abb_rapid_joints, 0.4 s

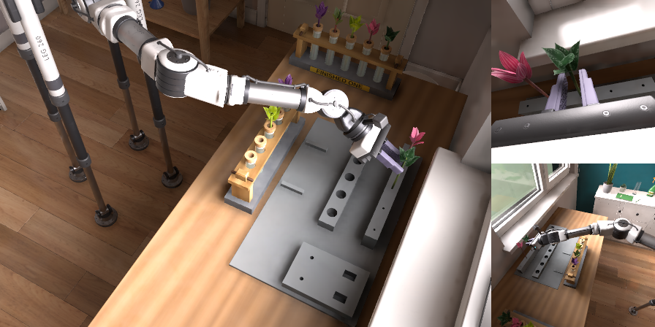R joints 2 91 -102 55 51 -33 56, 1022 359 933, 78 36 -51, 42 -91 0, 20. Torso joints 623. Base. Camera 1359 -372 1880, -47 37 -80, 60 80 1
MoveAbsJ [2.4,90.5,-101.7,55.1,50.7,-33.0,56.1], vmax, fine, tool0;
g_MoveTo 20.0;
Set_torso [623.1];
Set_base [0.0,0.0,0.0];

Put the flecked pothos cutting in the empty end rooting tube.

MoveAbsJ [2.4,90.5,-101.8,55.2,50.2,-33.1,56.4], vmax, fine, tool0;
g_MoveTo 7.0;
Set_base [0.0,-0.1,0.0];
